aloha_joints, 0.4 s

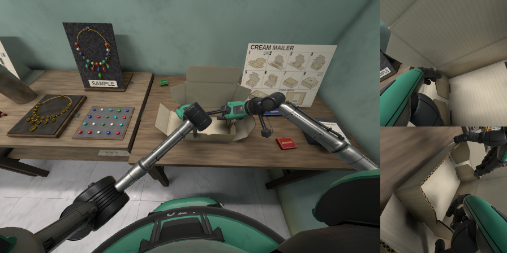R joints 16 57 -22 111 67 -55 -66, 482 -250 46, 45 -19 -87, 15 98 -13, 30, tips 16 16 107, 16 78 108, 6 43 74, -10 40 66, -21 39 60. L joints 31 2 -54 103 -16 -97 60, 457 -54 73, 8 0 -100, -98 -18 -8, 96, tips 16 20 119, 21 -113 120, 4 -116 120, -12 -114 117, -28 -112 97. Torso joints 262. Base. Head -7 49. Camera 120 -9 525, 57 -8 -82, -12 -99 1
[0.537, 0.027, -0.937, 1.801, -0.278, -1.696, 1.048, 1.00, 0.016, 0.020, 0.119, 0.021, -0.113, 0.120, 0.004, -0.116, 0.120, -0.012, -0.114, 0.117, -0.028, -0.112, 0.097, 0.275, 0.986, -0.389, 1.938, 1.167, -0.967, -1.150, 0.31, 0.016, 0.016, 0.107, 0.016, 0.078, 0.108, 0.006, 0.043, 0.074, -0.010, 0.040, 0.066, -0.021, 0.039, 0.060, 0.262, 0.000, 0.000, 0.000, -0.117, 0.850]

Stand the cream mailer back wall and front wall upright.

[0.534, 0.023, -0.925, 1.787, -0.257, -1.697, 1.042, 1.00, 0.016, 0.017, 0.120, 0.021, -0.113, 0.120, 0.004, -0.106, 0.123, -0.012, -0.114, 0.118, -0.028, -0.111, 0.097, 0.324, 1.041, -0.334, 2.044, 1.229, -1.065, -1.049, 0.31, 0.016, 0.015, 0.107, 0.016, 0.078, 0.108, 0.006, 0.044, 0.074, -0.010, 0.040, 0.066, -0.021, 0.039, 0.060, 0.262, 0.000, 0.000, 0.000, -0.118, 0.849]
